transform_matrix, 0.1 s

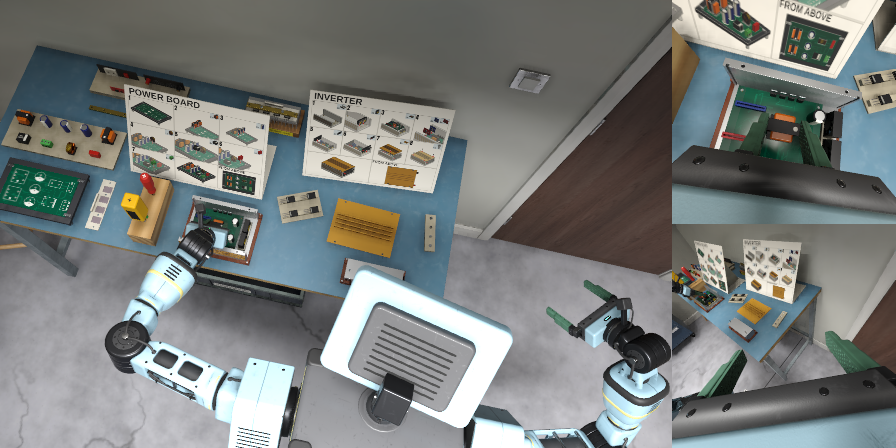R 428 -413 379, 59 58 -57, 71 -71 1, 110. L 532 518 66, 60 -2 -80, -2 -100 1, 42. Base. Camera -7 157 1738, 35 1 -94, 19 -98 6
right matrix: 0.400 0.705 0.585 0.428 0.408 -0.709 0.575 -0.413 0.821 0.009 -0.572 0.379; gripper: 0.110
left matrix: 0.797 -0.016 0.604 0.532 -0.008 -1.000 -0.016 0.518 0.604 0.008 -0.797 0.066; gripper: 0.042
base: 0.000 0.000 0.000

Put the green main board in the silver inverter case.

right matrix: 0.400 0.706 0.585 0.428 0.408 -0.709 0.576 -0.413 0.821 0.008 -0.571 0.378
left matrix: 0.796 -0.016 0.605 0.531 -0.008 -1.000 -0.016 0.518 0.605 0.008 -0.796 0.062; gripper: 0.032
